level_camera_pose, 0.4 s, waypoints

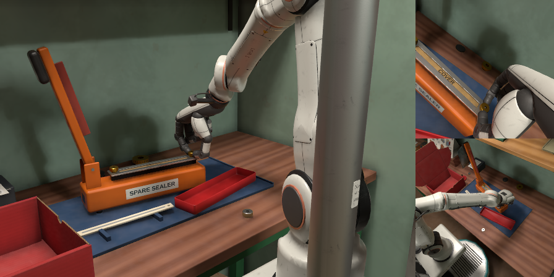R -49 410 1123, -1 100 2, -64 -3 76, 6, tips 26 46 154, 25 83 156, 9 64 89, -15 61 79, -31 60 72. Camera 507, 0 30 95, 100 1 0
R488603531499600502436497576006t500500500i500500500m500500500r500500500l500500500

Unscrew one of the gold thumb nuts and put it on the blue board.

R488602531497600502422496562000t501515494i503485493r500501500l501499500
